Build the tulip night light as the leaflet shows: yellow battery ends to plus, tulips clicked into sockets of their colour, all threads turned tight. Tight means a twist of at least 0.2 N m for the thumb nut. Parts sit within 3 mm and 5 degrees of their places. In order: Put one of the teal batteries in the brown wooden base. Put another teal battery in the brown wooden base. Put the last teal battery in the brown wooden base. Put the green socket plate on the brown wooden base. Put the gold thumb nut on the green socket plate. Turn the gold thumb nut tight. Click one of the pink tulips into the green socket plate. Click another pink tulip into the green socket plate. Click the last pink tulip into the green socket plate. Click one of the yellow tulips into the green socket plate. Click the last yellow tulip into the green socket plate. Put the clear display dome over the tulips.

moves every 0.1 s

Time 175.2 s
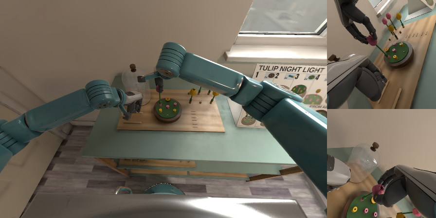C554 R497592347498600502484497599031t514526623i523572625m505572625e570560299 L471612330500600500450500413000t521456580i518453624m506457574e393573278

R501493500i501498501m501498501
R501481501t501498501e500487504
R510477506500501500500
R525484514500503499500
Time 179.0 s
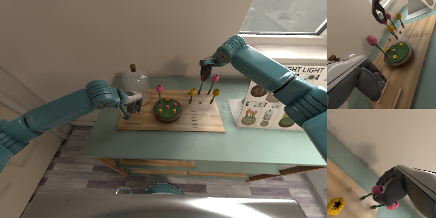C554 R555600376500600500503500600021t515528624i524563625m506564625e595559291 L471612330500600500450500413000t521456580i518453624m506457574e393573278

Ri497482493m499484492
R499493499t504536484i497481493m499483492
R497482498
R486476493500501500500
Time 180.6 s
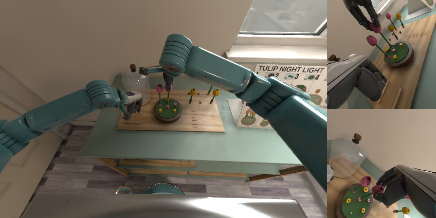C554 R507587344500600500510500600019t515530624i524564625m506564625e573558299 L471612330500600500450500413000t521456580i518453624m506457574e393573278

hold
hold
hold
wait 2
R499502500502500499500
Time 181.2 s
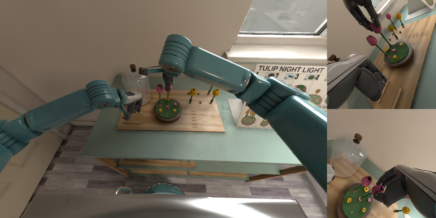C554 R506587344500600500510500600019t515530624i524564625m506564625e572558299 L471612330500600500450500413000t521456580i518453624m506457574e393573278

R499504499504500498500
R499504499t503534485
R500503500
R500504500
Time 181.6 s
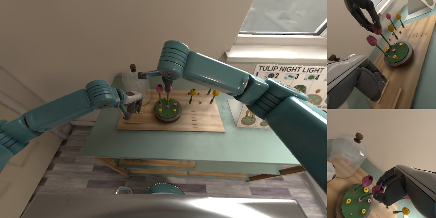C554 R506588343502600503509497600019t515529624i524563625m506564625e572559299 L471612330500600500450500413000t521456580i518453624m506457574e393573278

R500505500
R500505500
R501505500
hold
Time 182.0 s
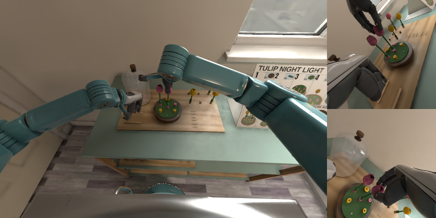C554 R506590343502600503509497599019t515529624i524563625m506564625e572560299 L471612330500600500450500413000t521456580i518453624m506457574e393573278

hold
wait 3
R500505500
R500511500
R500514500
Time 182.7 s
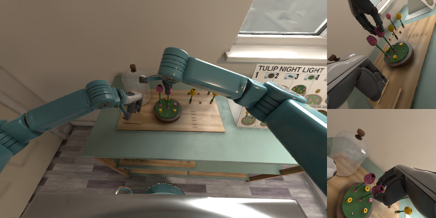C554 R506592344502600504509496599019t515529624i524563625m506564625e573561298 L471612330500600500450500413000t521456580i518453624m506457574e393573278

R500515499
R501516500t505535485
R501515500
R501508500
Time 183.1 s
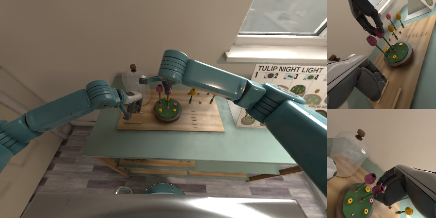C554 R506593344501600505509495599019t515529624i524563625m506564625e573562299 L471612331500600500450500413000t521456580i518453624m506457574e393573279

R501502500
R501500500
R501499500
hold
hold
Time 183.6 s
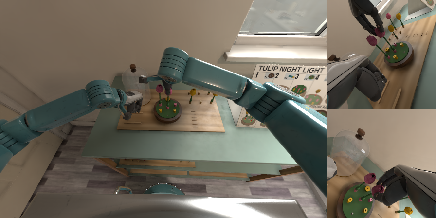C554 R506592343502600503509497600019t515529624i524563625m506564625e572561298 L471612330500600500450500413000t521456580i518453624m506457574e393573278

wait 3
Rt502519494i499490497m500491496
Rt500501500i500499500m500499500
Rt500499500i500501500m500501500
Rt500499500i499502500m500502500
Rt500499500i499502500m500502500
Rt500498500i499503500m500503500
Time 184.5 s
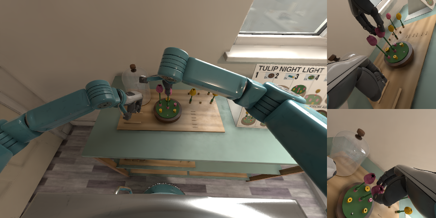C554 R506592343502600503509497599025t515526624i524566626m506566625e572561298 L471612330500600500450500413000t521456580i518453624m506457574e393573278

Rt500496500i500505500m500505500
Rm500504500
Rt500498500m500502500
hold
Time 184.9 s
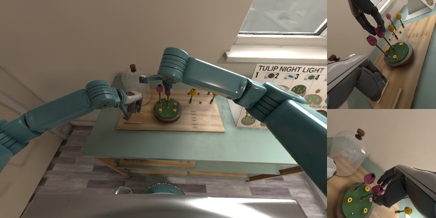C554 R506592343502600503509497599033t515523624i524571626m506571625e572561298 L471612330500600500450500413000t521456580i518453624m506457574e393573278

R500493500e500493502
R501482500e500487504
R509476504i500499500
R522479510
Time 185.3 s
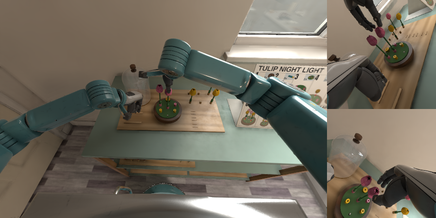C554 R508586344502600503509497600033t515523624i524571626m506571625e574557299 L471612330500600500450500413000t521456580i518453624m506457574e393573278

R536483516499499500500
R546486520499498500500
R551489524499498501500
R551493526499498501500
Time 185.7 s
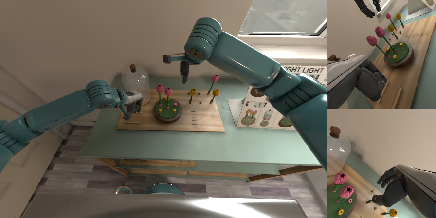C554 R526580352501600502507498600032t515523624i524570626m506571625e587554296 L471612330500600500450500413000t521456580i518453624m506457574e393573278

R550499528e530494489
R549504529500499500500
R548510528500499500500
R548516527500499500500
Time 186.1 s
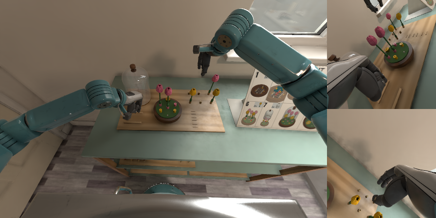C554 R547581364501600501505499600032t515523624i524570626m506571625e598553291 L471612330500600500450500413000t521456580i518453624m506457574e393573278

R547520525500499500500
R545523523500499500500
R538522518500499501500
R528516513500499501500
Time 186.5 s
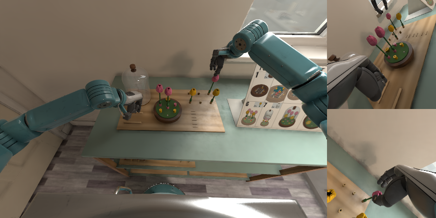C554 R563589372500600500504500600032t515523624i524570626m506571625e603555288 L471612330500600500450500413000t521456580i518453624m506457574e393573278

R518510508
R509505505
hold
hold
